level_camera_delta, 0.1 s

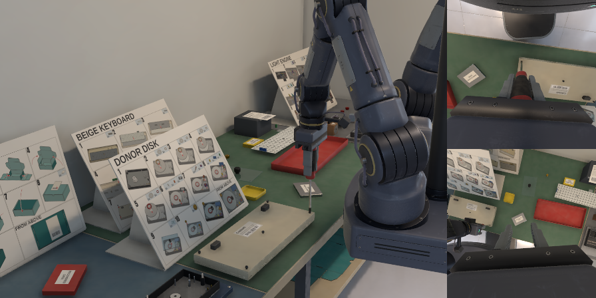R 287 291 1704, -38 92 10, 23 -1 97, 38. L 222 589 1461, 0 100 1, -51 1 -86, 29. Base. Camera 754, -1 34 94, 100 2 0

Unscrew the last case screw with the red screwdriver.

R500500500 L501503498499438499472
